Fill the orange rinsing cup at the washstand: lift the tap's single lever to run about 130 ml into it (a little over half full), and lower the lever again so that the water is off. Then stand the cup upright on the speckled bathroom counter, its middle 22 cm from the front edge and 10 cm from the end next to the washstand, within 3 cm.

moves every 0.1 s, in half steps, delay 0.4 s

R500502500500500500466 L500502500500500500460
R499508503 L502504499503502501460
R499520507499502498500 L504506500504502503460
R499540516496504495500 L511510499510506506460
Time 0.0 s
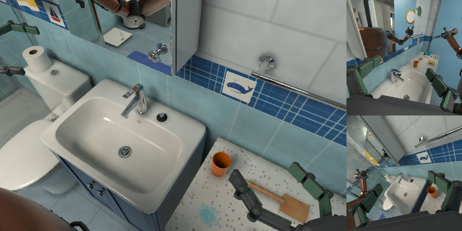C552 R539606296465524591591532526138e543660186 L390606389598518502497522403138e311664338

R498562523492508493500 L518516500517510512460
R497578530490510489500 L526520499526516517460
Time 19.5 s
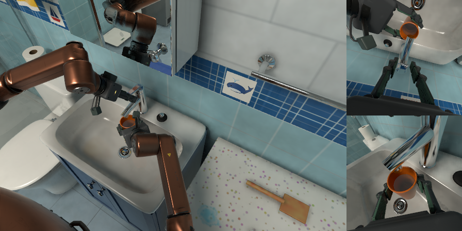C552 R446705392462557573589500546062e503684263 L449667400530581550415500552048e345636369

R605448422500518500500e551506421 L484486475495500504500
R606436426498520501500 L479466466495500504500
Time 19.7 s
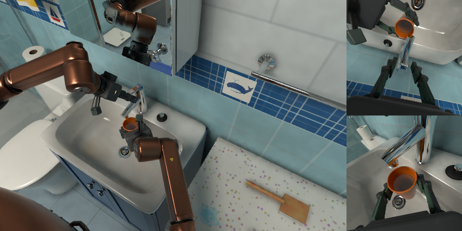C552 R451705387465557574590500543062e506686256 L449667400530581549415500552048e345636369

R608434429498520501500 L472442454495500503500
R611438430500520500500 L468428446495500503500
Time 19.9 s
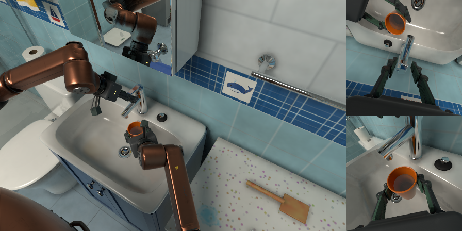C552 R459703380468557576592500538062e511687249 L449667399530582549415500552048e345636369

R614448427500520500500 L466428447494500505500
R617460425500520500500 L473438451
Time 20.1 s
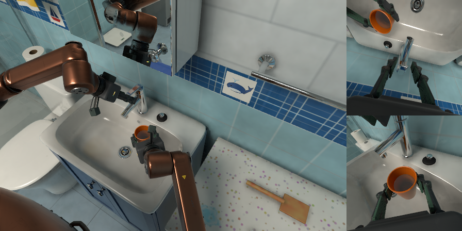C552 R468699374473557577594500533062e515688243 L447666397529583548415500552048e344634369

R621476423500520500500 L479454464495500504500e497454508
R623488422500520500500 L486470476e496458506
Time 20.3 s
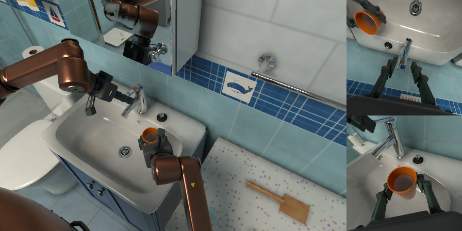C552 R477693368477557579596500528062e519687237 L445660393529583547415500552048e343631369

R624496420500520500500 L491486486e497468504
R624500420500520500500
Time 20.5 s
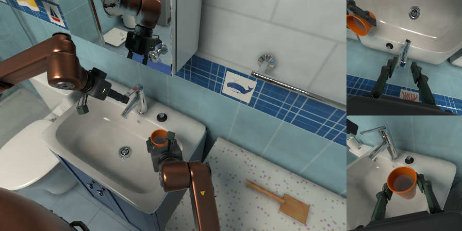C552 R486689362482557580598500522062e523685230 L442654388528584546415500552048e343628370

R624502420499520498500e519482398
R622508421499520498500
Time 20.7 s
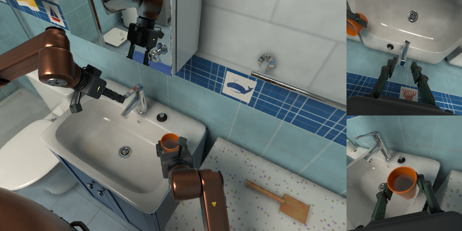C552 R496687355486557581599500517062e527684222 L441650385527585545415500552048e342624371

R615522424500520500500
R605542431500522500500
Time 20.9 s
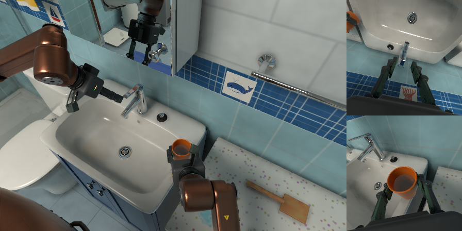C552 R507686348491557582599500511062e529682213 L440649384527585544415500552048e342622371

R579562447500520500500
R554572464499518498500
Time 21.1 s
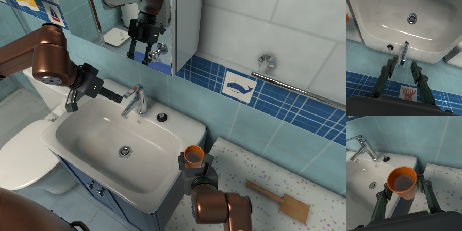C552 R517686341495557582600500505062e530681205 L440649384527586544415500552048e342622371

R530568479499512498500
R516558488500508500500
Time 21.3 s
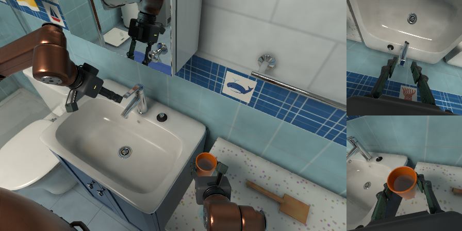C552 R524687337499557582600500501062e531680201 L440649384527586544415500552048e342622371

R508542494500504500500
R503530496
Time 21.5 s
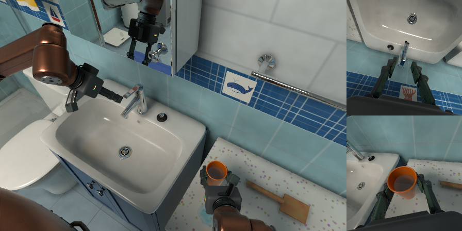C552 R533693331505557582600501494062e528680192 L440649384527586544415500552048e342622371

R500518500
hold
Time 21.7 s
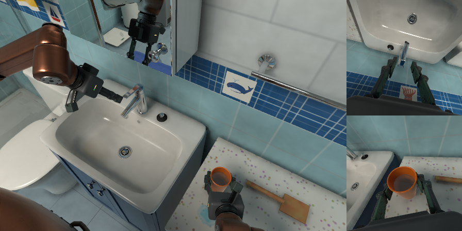C552 R536699329508557582600500490062e525682190 L440649384527586544415500552048e342622371

hold
R499506498500500500540
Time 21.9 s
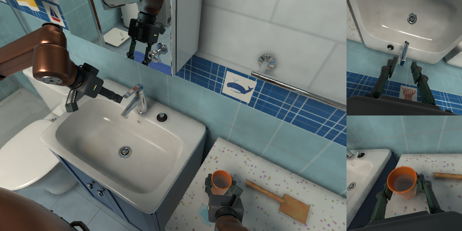C552 R536702329509557582599500489062e524682189 L440649384527586544415500552048e342622371

R499506498500500500540
R499504498500500500540
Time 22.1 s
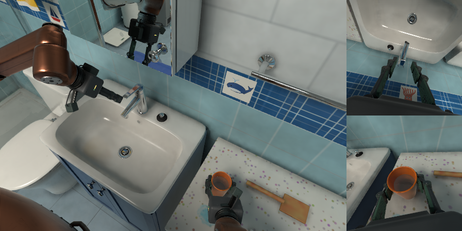C552 R536703329509557582599500489062e524683189 L440649384527586544415500552048e342622371

hold
hold
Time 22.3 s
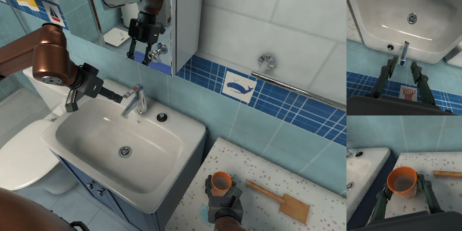C552 R536703329509557582599500489062e524683189 L440649384527586544415500552048e342622371

hold
hold
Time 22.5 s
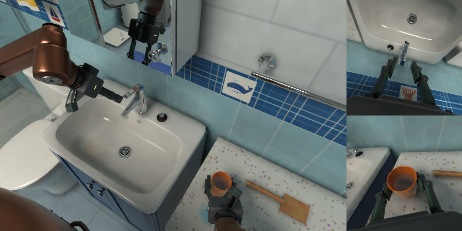C552 R536704328509557582599500489074e524683189 L440649384527586544415500552048e342622371

hold
R500500500
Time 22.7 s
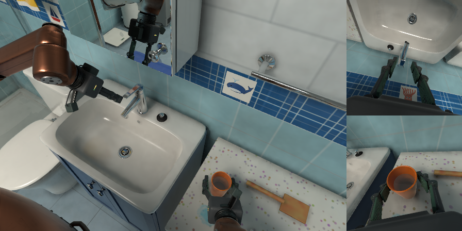C552 R536704328509557582599500489092e524683189 L440649384527586544415500552048e342622371

R499494494
R499484483
